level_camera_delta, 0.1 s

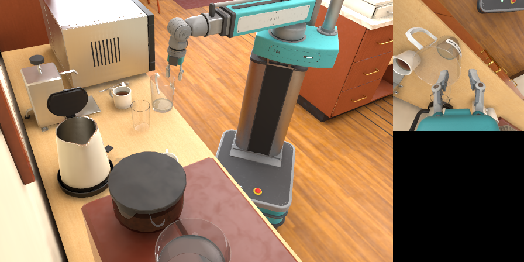R -40 746 1167, -7 100 1, 97 7 -25, 36. Camera 908, 4 66 75, 100 -6 0

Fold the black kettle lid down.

R500472500
